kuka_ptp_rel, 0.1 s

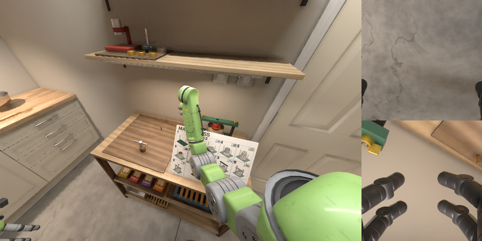R joints 4 40 13 88 120 127 37, 714 -299 1121, 60 -28 -75, 16 96 -24, 35, tips 19 -26 147, 18 25 147, -18 26 146, -18 -26 146. L joints 50 -4 60 67 135 142 138, 421 540 956, 27 6 -96, -49 -85 -19, 126, tips 18 74 147, 18 -74 147, -18 -74 147, -18 74 147. Torso joints 708. Base. Head -20 39. Camera 115 -28 1566, 73 -27 -63, -34 -94 0

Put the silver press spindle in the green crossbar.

R: PTP_REL {A1 -2.46, A2 0.63, A3 0.96, A4 -1.97, A5 -1.84, A6 2.80, A7 -4.16}
R: GRIP(35.6)
